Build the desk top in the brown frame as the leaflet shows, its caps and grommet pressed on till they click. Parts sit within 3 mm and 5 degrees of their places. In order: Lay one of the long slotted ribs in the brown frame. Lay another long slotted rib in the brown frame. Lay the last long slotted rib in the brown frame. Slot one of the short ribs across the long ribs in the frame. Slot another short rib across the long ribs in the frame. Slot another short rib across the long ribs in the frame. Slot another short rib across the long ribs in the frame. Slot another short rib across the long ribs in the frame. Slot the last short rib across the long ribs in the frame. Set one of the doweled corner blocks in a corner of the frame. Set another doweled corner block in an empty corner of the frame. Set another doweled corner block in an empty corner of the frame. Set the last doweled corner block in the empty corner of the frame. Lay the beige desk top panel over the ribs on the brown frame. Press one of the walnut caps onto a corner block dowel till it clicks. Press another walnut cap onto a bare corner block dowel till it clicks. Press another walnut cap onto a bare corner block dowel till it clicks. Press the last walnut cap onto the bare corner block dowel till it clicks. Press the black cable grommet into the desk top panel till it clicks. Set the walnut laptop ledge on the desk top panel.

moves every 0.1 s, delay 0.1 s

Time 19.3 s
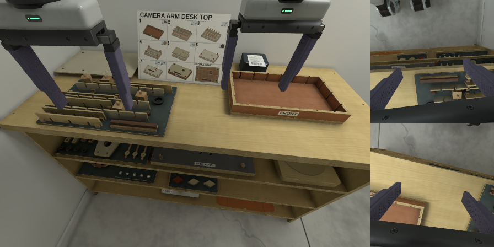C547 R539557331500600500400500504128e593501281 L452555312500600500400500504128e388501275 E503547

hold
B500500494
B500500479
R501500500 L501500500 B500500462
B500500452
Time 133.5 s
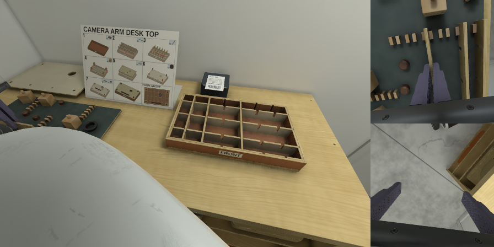C546 R611578218500600500472500596128e606529145 L343608350500600500480500402005e374533282 E541546

hold
hold
L500490500
L500478500
L500466500
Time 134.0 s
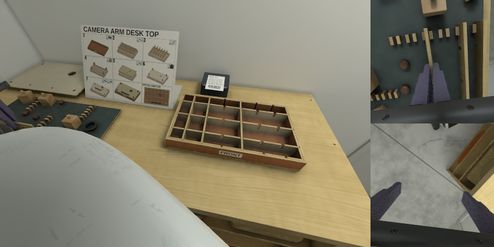C546 R611578218500600500472500596128e606529145 L344605350500600500480500402005e374531281 E541546

L504461499500501500500
L520468499500505499500
L539479499500509499500
L554489498500513499500
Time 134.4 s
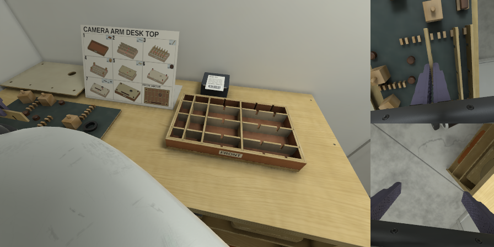C546 R611578218500600500472500596128e606529145 L350591350500600500475501403005e374526278 E541546

L563496497500516498500
L567500497500516497500
L569500497500516497500
L569500497500517497500
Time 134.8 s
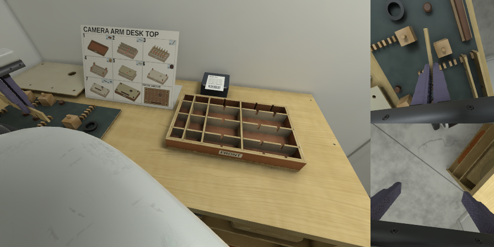C546 R611578218500600500472500596128e606529145 L377589349502600501453501412005e373526274 E541546

L568499497500517497500e501505511
L569499497500516497500e502506517
L569500497500516497500e504504523
L569500498500517497500e506504529
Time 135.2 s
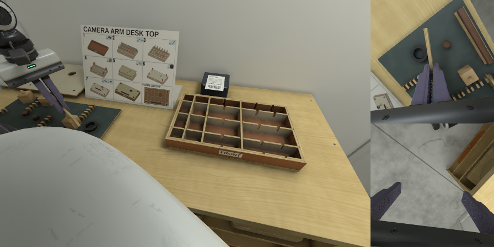C546 R611578218500600500472500596128e606529145 L407588348504600500433503426005e374527280 E541546

L569499498500517497500e509505535
L568499497500516497500e513507540
L567499497500516497500e517508543
L567499497500516497500e523508547
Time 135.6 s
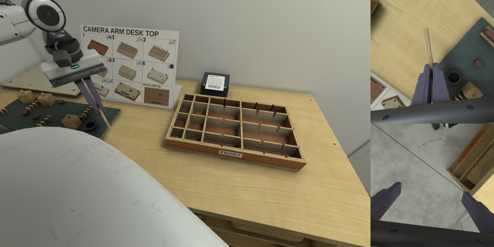C546 R611577218500600500472500596128e606529145 L437588346507600499416505445005e380530298 E541546

L568499497500516497500e529511550
L568499497500516498500
L567499497501517498500
L567499497501517497500
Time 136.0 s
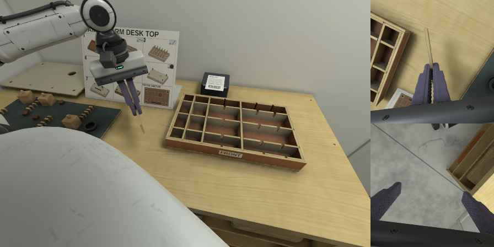C546 R611578218500600500472500596128e606529145 L467587345509599496406508468005e396535321 E541546

L567499497500516497500
L567499497500516497500
L567499497501516498500
L567499497501516498500e561504523
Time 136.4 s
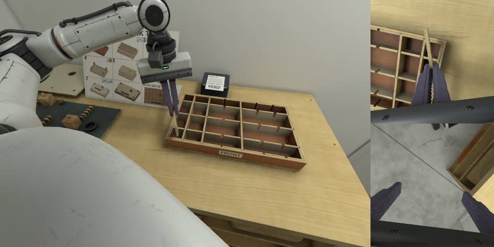C546 R611578218500600500472500596128e606529145 L497587343511599494401511493005e421540337 E541546

L567499497501516497500e562499517
L561500497501515497500e556502510
L551503497501513498500e548503505
L531510499501508498500
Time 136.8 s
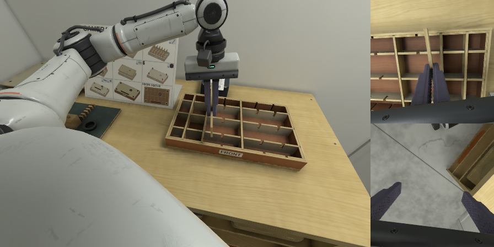C546 R611577218500600500472500596128e606529145 L525587342512599491402513516005e447540342 E541546

L512516500
L502512501
hold
hold
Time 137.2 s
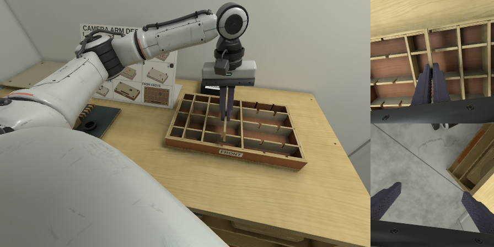C546 R611577218500600500472500596128e606528145 L530591342513599492403514521005e449542342 E541546

hold
L500501500
L500503500
L500505499499500501500
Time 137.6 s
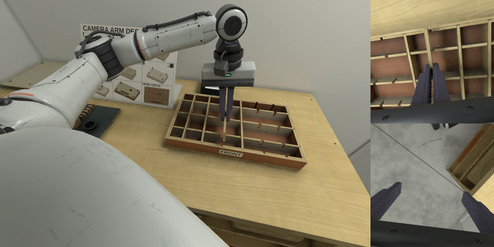C546 R611577218500600500472500596128e606528145 L530592342513599492403514521005e449542342 E541546

L499505499
L499505500
L499504501
L497503500499499500500
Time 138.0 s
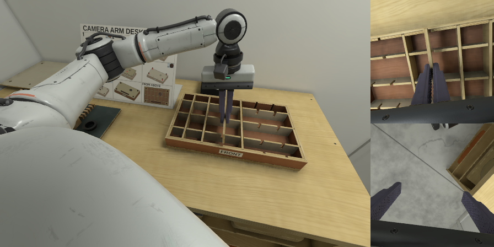C546 R611577218500600500472500596128e606528145 L530593342512599492403514521005e449543342 E541546

L497502500499498500500
L497502500498498501500
L499502500
L501502501500499503500
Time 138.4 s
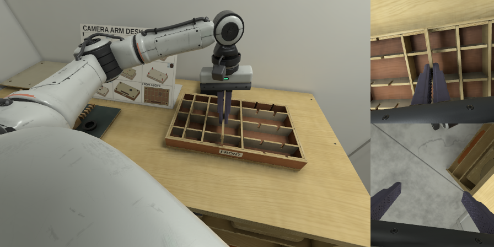C546 R611577218500600500472500596128e606528145 L529594342512599491403514520005e448543342 E541546

L502502501501499504500
L502502502502500503500
L502503503502500501500
L502502502502499499500
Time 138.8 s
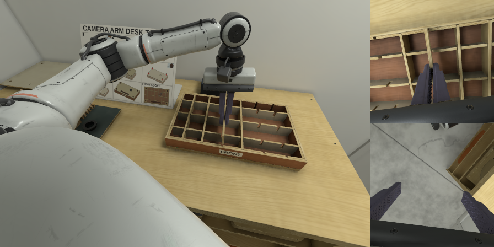C546 R611577218500600500472500596128e606528145 L530595342508599493402509520005e451543342 E541546

L501503501502499498500
L501502501501500497500
L500502502501500498500
L499501502501501498500
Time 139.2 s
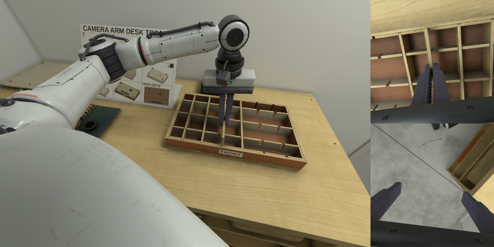C546 R611577218500600500472500596128e606528145 L530596342510599495403511520005e450543342 E541546

L498501502501502498500
L497501502501502499500
L498501502
L499502501501501503500
